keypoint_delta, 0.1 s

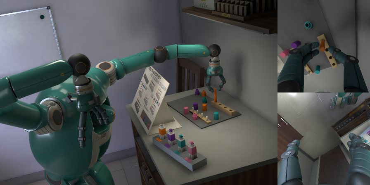R -222 486 920, 0 100 0, 38 0 93, 126, tips 0 -75 146, 12 74 147, -12 74 147. L 349 715 1684, 0 100 7, 100 0 -8, 24, tips 0 21 146, 12 -20 147, -12 -20 147. Base. Camera 832, -5 37 93, 99 14 0

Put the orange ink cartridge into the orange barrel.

L500500500487500501513500499t500490500i500509500m500508500 B500500500
